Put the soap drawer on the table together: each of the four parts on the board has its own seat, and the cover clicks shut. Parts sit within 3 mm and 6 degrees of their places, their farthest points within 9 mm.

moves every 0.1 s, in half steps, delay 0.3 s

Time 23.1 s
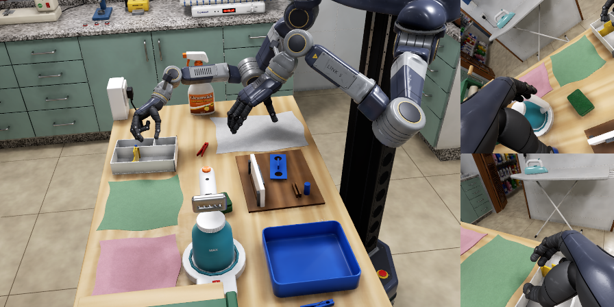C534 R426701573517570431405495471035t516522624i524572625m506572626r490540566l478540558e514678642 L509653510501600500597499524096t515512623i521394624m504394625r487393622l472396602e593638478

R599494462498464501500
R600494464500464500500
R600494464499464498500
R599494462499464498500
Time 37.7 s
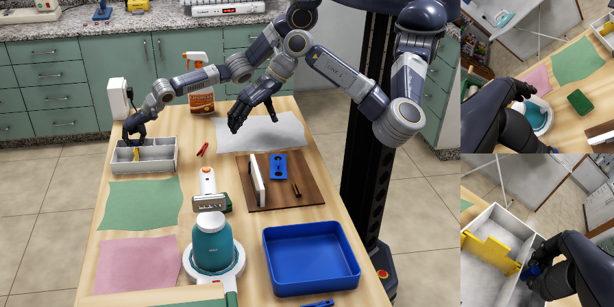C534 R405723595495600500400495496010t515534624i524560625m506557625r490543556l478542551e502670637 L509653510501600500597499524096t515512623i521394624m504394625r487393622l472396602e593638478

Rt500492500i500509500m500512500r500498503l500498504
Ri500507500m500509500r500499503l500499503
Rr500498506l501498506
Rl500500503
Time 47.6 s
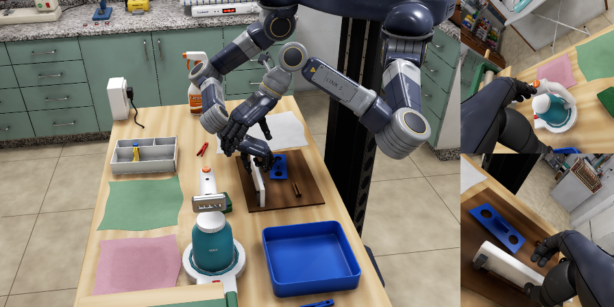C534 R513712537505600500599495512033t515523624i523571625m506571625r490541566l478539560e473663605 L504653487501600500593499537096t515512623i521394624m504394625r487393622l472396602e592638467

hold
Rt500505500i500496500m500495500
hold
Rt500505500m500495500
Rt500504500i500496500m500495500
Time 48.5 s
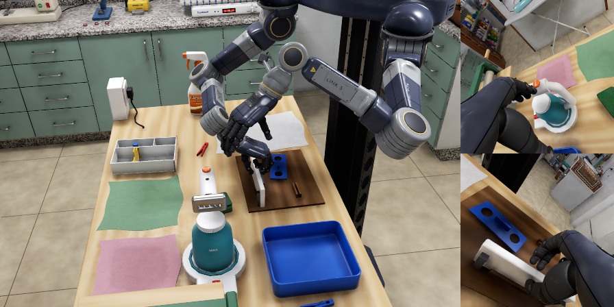C534 R513713537505600500599495512019t515530624i523565625m506563625r490541566l478539560e474664605 L504653487501600500593499537096t515512623i521394624m504394625r487393622l472396602e592638467

Rt500502500i500496500m500495500
Rt500499500i500496501m500501500
Ri500496500m500501499
Ri500495500
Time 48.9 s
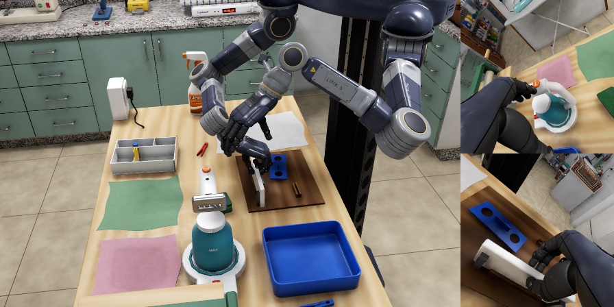C534 R513713537505600500599495512013t515532625i523561625m506559626r490541566l478539560e474664605 L504653487501600500593499537096t515512623i521394624m504394625r487393622l472396602e592638467

Rt500506499i500497499m500497499
Rt501513496i499495498m500493498r500500498l501500498
Rt502520494i498492497m499491497r500500497
Rt502520493i498491496m499491496l501500497
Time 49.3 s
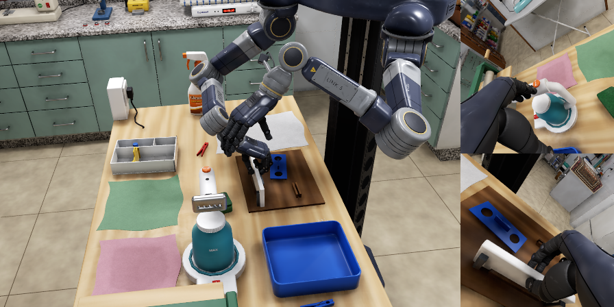C534 R513713537505600500599495512013t515531625i524557626m506559625r490541566l478539560e474664605 L504653487501600500593499537096t515512623i521394624m504394625r487393622l472396602e592638467

Ri498490496m499491496r500500497l501500497
Rr500500497
Rr500500497l500500498
Rr500500497l500500498
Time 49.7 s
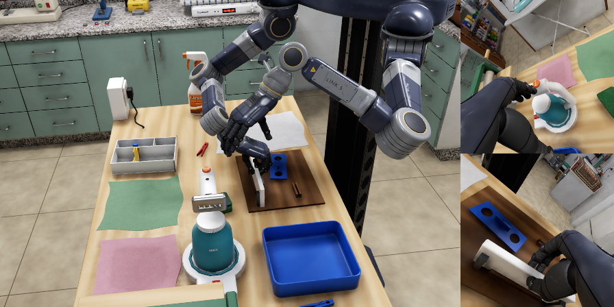C534 R513713537505600500599495512009t515534624i523557625m506558625r490541563l479539557e474664605 L504653487501600500593499537096t515512623i521394624m504394625r487393622l472396602e592638467

hold
R503492501r500501497l500501498
R503480501
R501464502e487482494
R498450504r499501499l500501499
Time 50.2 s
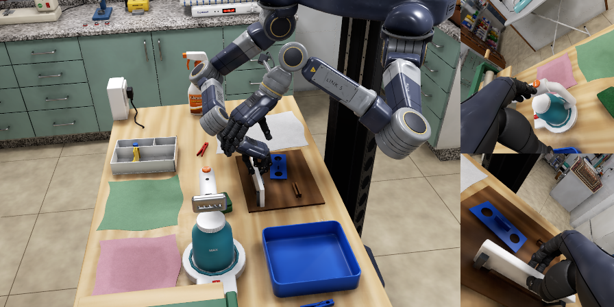C534 R513713537505600500599495512009t515534624i523557625m506558625r490540559l479539554e474664605 L504653487501600500593499537096t515512623i521394624m504394625r487393622l472396602e592638467

R486436511
R465426527500502500500
R446432543m500490496r500501499l500501499
R431450552500502500500e483466553
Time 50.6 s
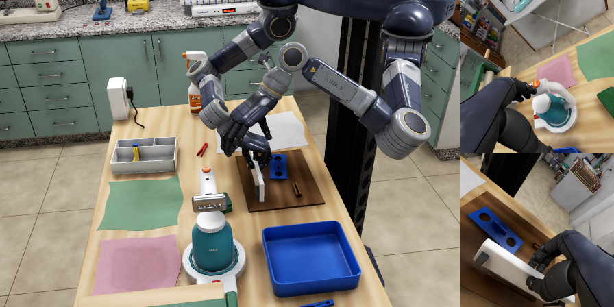C534 R513706538505600500599495513009t515534624i523557625m506558625r490541557l479540552e472661605 L504653487501600500593499537096t515512623i521394624m504394625r487393622l472396602e592638467

R423470557500504500500e478450560
R417482560e478438563
R416490561502502499500e485440559
R416496561502502499500e489438554
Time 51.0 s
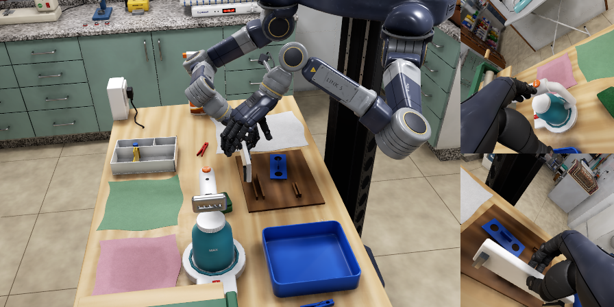C534 R501692545505600500599495511009t515534624i523557625m507557625r490542556l478542551e468655613 L504653487501600500593499537096t515512623i521394624m504394625r487393622l472396602e592638467

R418500562501504502500e494448544 L503500501
R417498560e496446540
R417498560500502500500e497450530
R417502560500502500500e498450523
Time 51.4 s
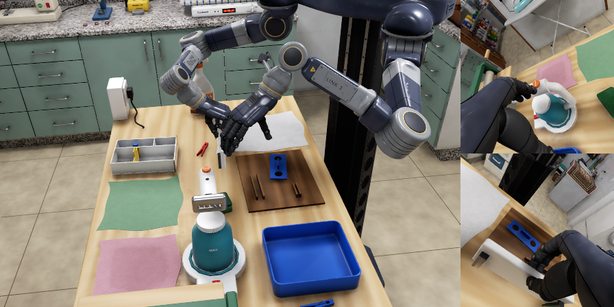C534 R483690559506600500599494509009t515534624i523557625m507557625r490543556l478542551e465642627 L504653487501600500593499537096t515512623i521394624m504394625r487393622l472396602e592638467

R417506560501502502500e498466513
R419510559501502502500e498472504
R428518554501502502500e496476498
R442526543501502502500e493488488
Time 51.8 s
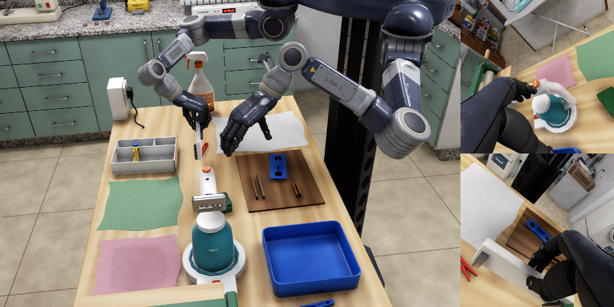C534 R464690572506600500600495507009t515534624i523557625m507557625r490543556l478542551e465631635 L504653487501600500593499537096t515512623i521394624m504394625r487393622l472396602e592638467

R463528528
R485526514
R499520503i499491497m499490495
hold
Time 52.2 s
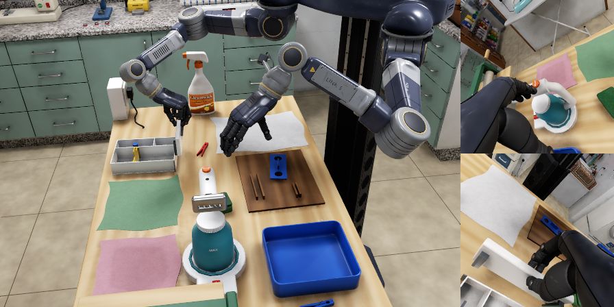C534 R447695584505600500600495505009t515534624i523557625m507557625r490543556l478542551e464627635 L504653487501600500593499537096t515512623i521394624m504394625r487393622l472396602e592638467

hold
hold
R503498501
hold
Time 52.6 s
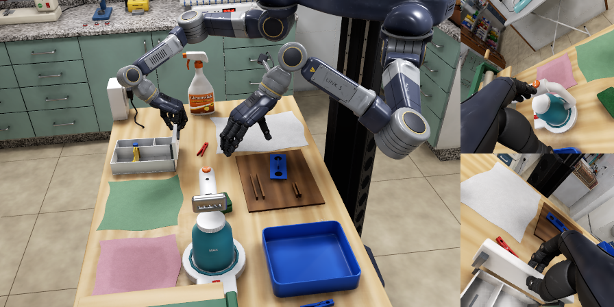C534 R445699585505600500600495505009t515534624i524557626m507557625r490543556l478542551e464629634 L504653487501600500593499537096t515512623i521394624m504394625r487393622l472396602e592638467

R503502501499500498500
R503508501496500498500
R504510500
R503508501
R503508501
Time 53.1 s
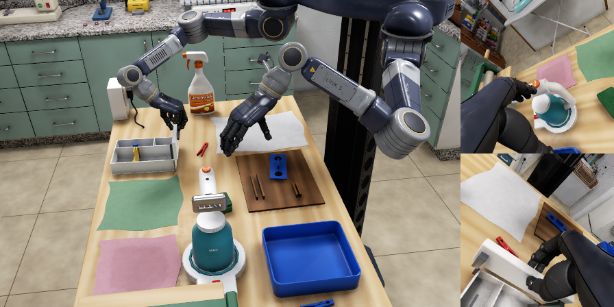C534 R445699585505600500600495505009t515534624i524557626m507557625r490543556l478542551e464629634 L504653487501600500593499537096t515512623i521394624m504394625r487393622l472396602e592638467

R504508500
R503508498t501518494m499489494
R502510499
R503506501
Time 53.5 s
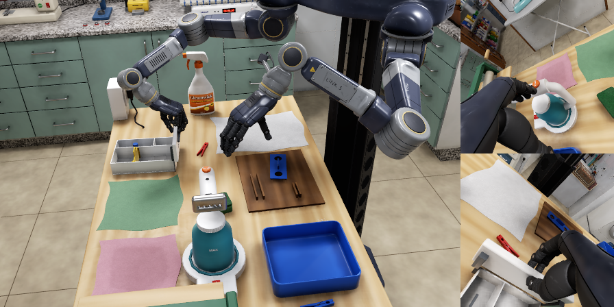C534 R445702585506600499600494505009t515534624i524557626m507557625r490543556l478542551e464631634 L504653487501600500593499537096t515512623i521394624m504394625r487393622l472396602e592638467

hold
hold
hold
R501510502499500498500
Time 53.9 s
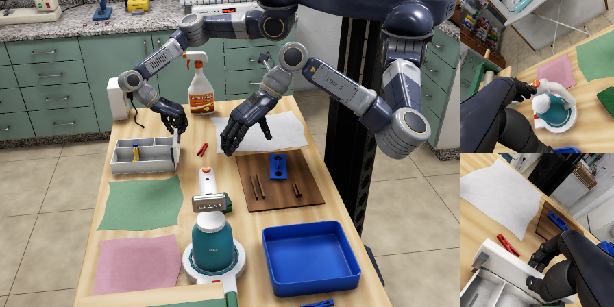C534 R445703585506600498600494505009t515534624i524557626m507557625r490543556l478542551e464632634 L504653487501600500593499537096t515512623i521394624m504394625r487393622l472396602e592638467

R500518500500502496500
R498524501500502496500
R496528500500500496500
R496532500501500494500t502519493m499491496e497514476
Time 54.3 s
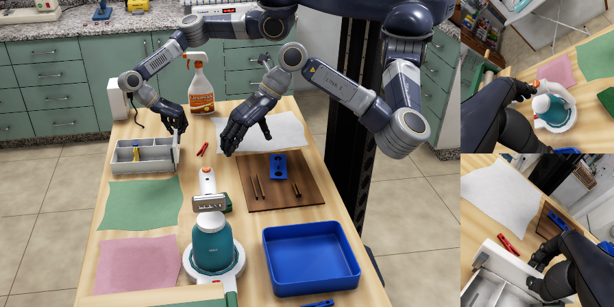C534 R445704585507600498600494505009t515534624i524557625m507557625r490543556l478542551e464632633 L504653487501600500593499537096t515512623i521394624m504394625r487393622l472396602e592638467

R494536501501500494500e496514474
R493538500500500496500
R494538501501500497500
R495536503
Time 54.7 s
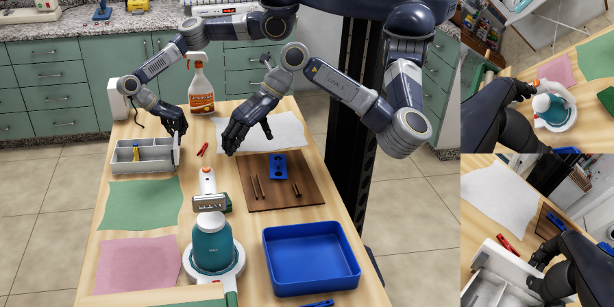C534 R445706585511599499599489504009t515535624i524558626m507558625r490543556l478542551e463634630 L505653487501600500593499537096t515512623i521394624m504394625r487393622l472396602e592638467

R497536502
R497538502498500501500
R497540502
R499542503
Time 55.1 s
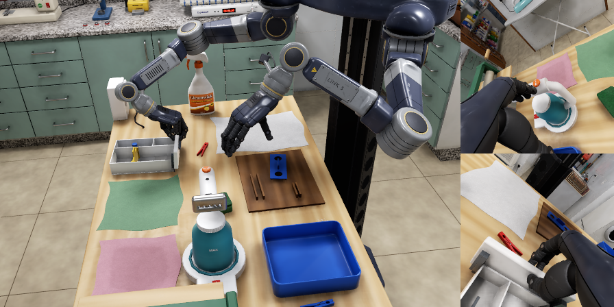C534 R445710585514599499599486504008t516537623i525560626m507560625r490543556l478542551e463637626 L505653486501600500593499537096t515512623i521394624m504394625r487393622l472396602e592638467

R499540503
R499534503
hold
hold
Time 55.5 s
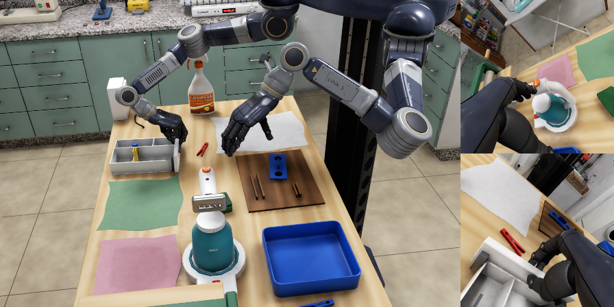C534 R444714585514599499599486504008t516536623i524559626m507560625r490543556l478542551e463639625 L505653487501600500593499537096t515512623i521394624m504394625r487393622l472396602e592638467

R501510502
R501502502t501512496i498491497m499492497
R503500501t500504499i499497499m500497499
R503500501t500499500i500501500m500501500
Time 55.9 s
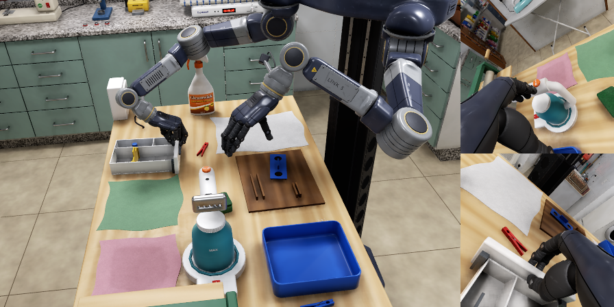C534 R444715585514599499599486504009t516536623i524559626m507560625r490543556l478542551e463640624 L505653487501600500593499537096t515512623i521394624m504394625r487393622l472396602e592638467

Rt500498500i500502500m500502500
R503500501t500497500i500503500m500503500
Rt500496500i500504500m500504500
R503498501t500492500i500508499m500507499r500500503l501498502
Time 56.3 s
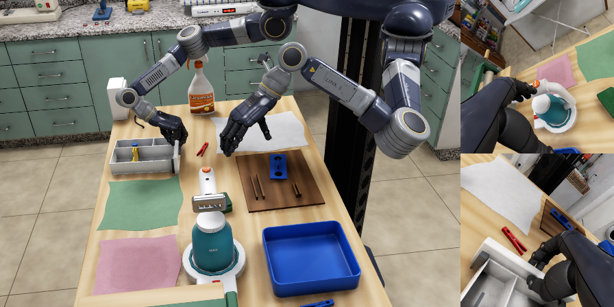C534 R444715585514599499599486504012t515535624i524561626m507561626r490543556l478542551e463639626 L504653487501600500593499537096t515512623i521394624m504394625r487393622l472396602e592638467

Rm499506500r500499504l501497503
Rt500495501i499504500r500498507l500499504
Rm499501500r500499504l500499503
Ri500499500r500500504
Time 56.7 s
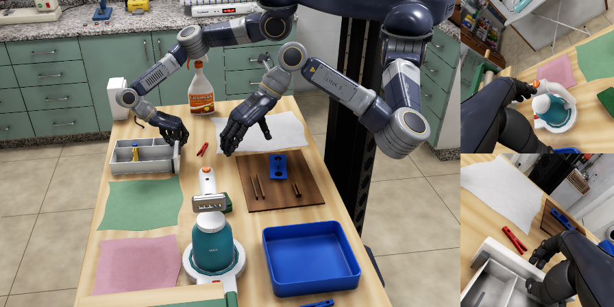C534 R444715585514599499599486504024t515528624i524567626m507567625r490542558l478540552e463639626 L504653487501600500593499537096t515512623i521394624m504394625r487393622l472396602e592638467

Rr500500502l500500502
Rr500500502l501500502
R503496501r500500502
R503492501l501500502
R503480501r500499501l500500502e497486502
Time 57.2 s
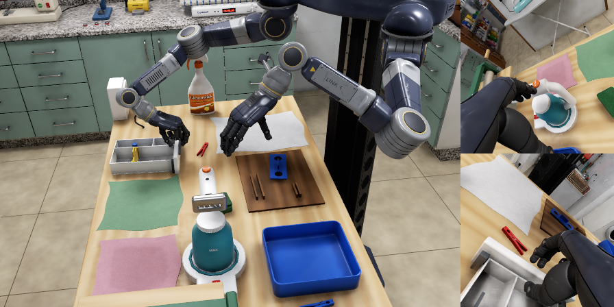C534 R444715585514599499599486504029t515525625i524569625m506569625r490541564l478539557e464639626 L504653487501600500593499537096t515512623i521394624m504394625r487393622l472396602e592638467

R504466500499500503500t500504500i500496500m500496500e498478513
R515454498495502510500t500504499i499498499m500499499e506472541
R528448497489502516500t501510498i499495499m500496499r500500498l500500499e516468563
R548454494486504523500t500502500i500499500m500499500r500501500l501500500e525470579
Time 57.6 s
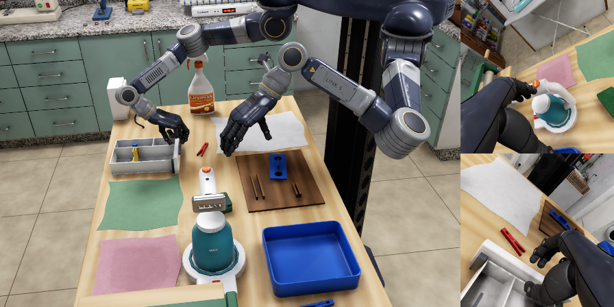C534 R444712585513599499599487504029t515525625i524568625m506569625r490540566l479539559e463638626 L504653487501600500593499537096t515512623i521394624m504394625r487393622l472396602e592638467

R565466491485506528500t500507498i500496499m500496499r500500499l500500499
R577474488483506529500t499497501i500500501m500499501r500500501l500500501
R578478485481506530500t500503500i500499500m500499500
R578482485481508530500t500496501i500501501m500501501
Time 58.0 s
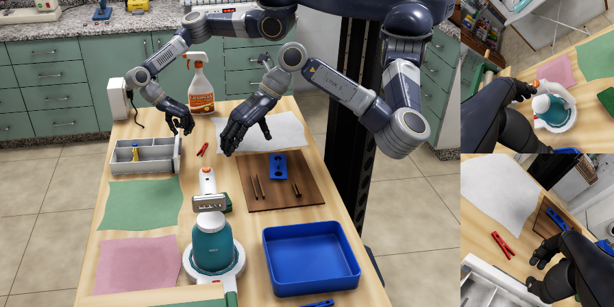C534 R452702583496599489600505502017t515532624i524564625m506565624r490541565l479539559e469630645 L504653487501600500593499537096t515512623i521394624m504394625r487393622l472396602e592638467

R579484484481508530500e552498557
R579486484480510529500e552498550
R580486486482510528500e550498547
R587490484485510526500
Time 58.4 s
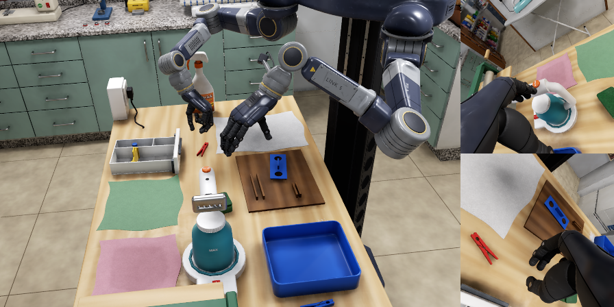C534 R466698580474594478597525495017t515532624i524564625m506564625r490540566l479539560e478630657 L504653487501600500593499537096t515512623i521394624m504394625r487393622l472396602e592638467

R592492481488510522500
R593496475498504504500
R592502474508498486500
R584508476515494474500
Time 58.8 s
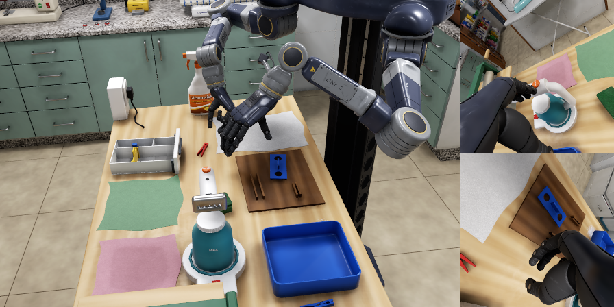C534 R483696576454583470589543483020t515530624i524564626m506565625r490540566l479539560e488630667 L504653487501600500593499537096t515512623i521394624m504394625r487393622l472396602e592638467

R576512479519494470500
R573512481519496467500
R575512480518496468500
R575512480518496468500
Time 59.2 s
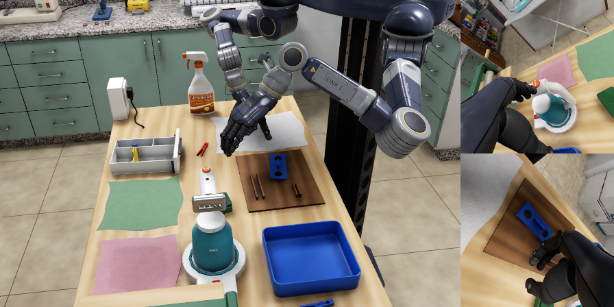C534 R502697571463590475593534487020t515530624i524564626m506565625r490540566l479539560e482634660 L504653487501600500593499537096t515512623i521394624m504394625r487393622l472396602e592638467

R573512481518498468500
R568512481516500469500
R562516483515500472500
R544518487512500478500
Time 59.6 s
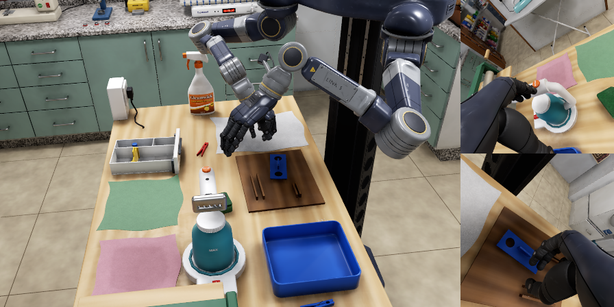C534 R518700567487598488599512493020t515530624i524564626m506565625r490540566l479539560e472642644 L504653487501600500593499537096t515512623i521394624m504394625r487393622l472396602e592638467

R525518494507502484500
R511512498
hold
R501500502500500500500
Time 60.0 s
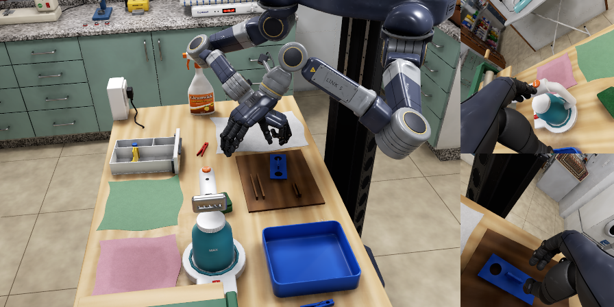C534 R530704564506600499600494493020t515530624i524564626m506565625r490540566l479539560e471651633 L504653487501600500593499537096t515512623i521394624m504394625r487393622l472396602e592638467

hold
R503502501
R504520500
R507542500e503510493
R506556501500498500500
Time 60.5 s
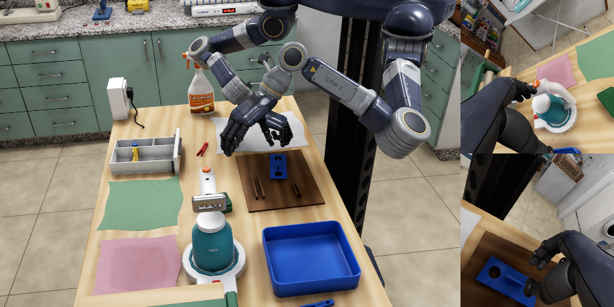C534 R531705564508600499599492492020t515530624i524564626m506565625r490540566l479539560e472653633 L504653487501600500593499537096t515512623i521394624m504394625r487393622l472396602e592638467

R504558500
R504554500
R503546501500500500500
R501534502
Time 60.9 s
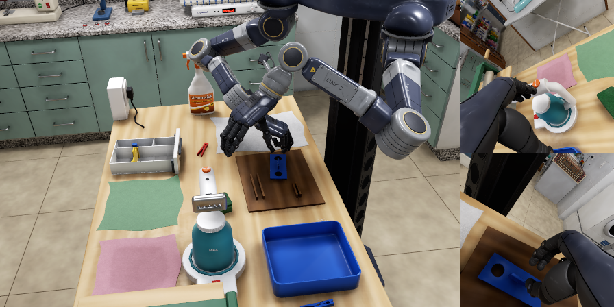C534 R532713564508600500599492493020t515530624i524564626m506565625r490540566l479539560e472655632 L504653487501600500593499537096t515512623i521394624m504394625r487393622l472396602e592638467

R501522502
R501512502
hold
hold
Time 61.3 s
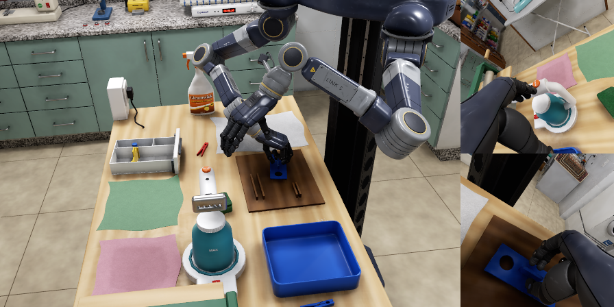C534 R532724564509600500599491493020t515530624i524564626m506565625r490540566l479539560e475659632 L504653487501600500593499537096t515512623i521394624m504394625r487393622l472396602e592638467

hold
Rt500504500i500495500m500495500
hold
Rt500504500i500494500m500495500
Rt500503500i500494500m500495500
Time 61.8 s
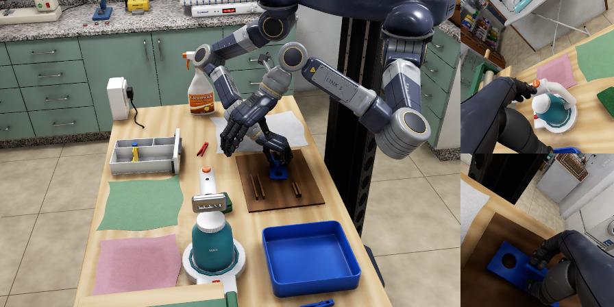C534 R532725564509600500599491493020t515530624i524564626m506565625r490540566l479539560e475659632 L504653487501600500593499537096t515512623i521394624m504394625r487393622l472396602e592638467

Rt500503500i500494500m500495500
Rt500503501i500494500m500495500
Rt500503501i500495500m500495500
Rt500501500i500497499m500499500
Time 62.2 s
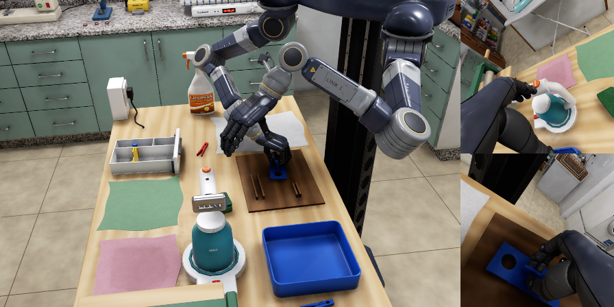C534 R532725564509600500599491493008t515535624i524556626m506558625r490540566l479539560e475659632 L504653487501600500593499537096t515512623i521394624m504394625r487393622l472396602e592638467

Rt501509496i498494497m500497497r500500499l500500499
Rt501517493i497491496m499494496r500500497l501500497
Rt503523490i498492495m499492495
Ri499494496r500500497l501501497
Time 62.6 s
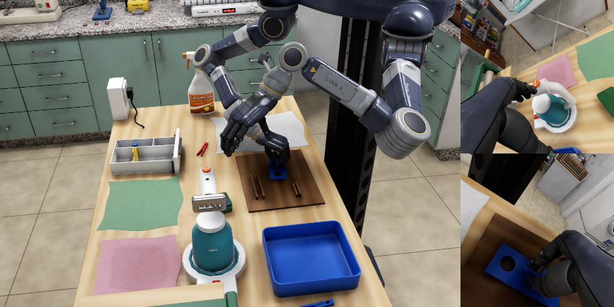C534 R532724564509600500599491493003t515535625i524551626m506554625r490540566l478539559e475659632 L504653487501600500593499537096t515512623i521394624m504394625r487393622l472396602e592638467

Rt504523492i498491496m500490496r500500497l501501497
Rt503521492i497489496
Rr500500497l500500498
hold
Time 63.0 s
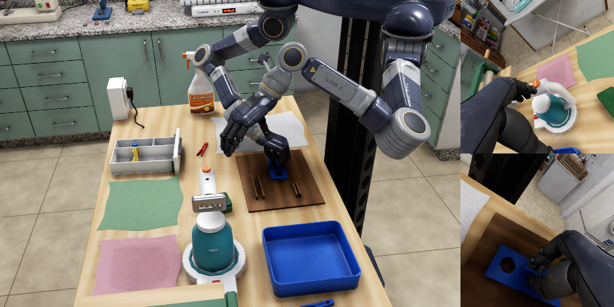C534 R532725564509600500599491493001t515537624i524552625m506554624r490540562l479540556e475659632 L504653487501600500593499537096t515512623i521394624m504394625r487393622l472396602e592638467

Ri497488495m498490495r500501497l500500498
R503492501
R503480501
R500464500500504500500r499501498l500501499
R495450503500508500500
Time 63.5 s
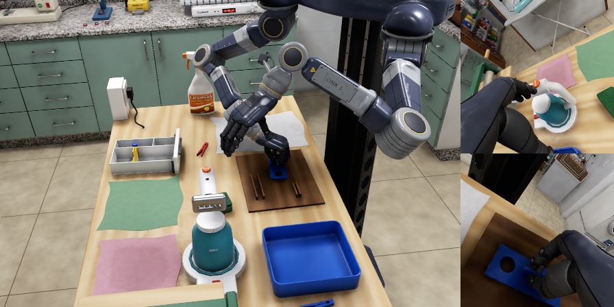C534 R532725563509600499599491493001t515537624i524552626m507554625r490540559l479540553e475659632 L504653487501600500593499537096t515512623i521394624m504394625r487393622l472396602e592638467

R481440507500514500500
R456430513500522500500t503521492r500502499l500501499
R433434518500528500500
R415450522500532500500e522454573
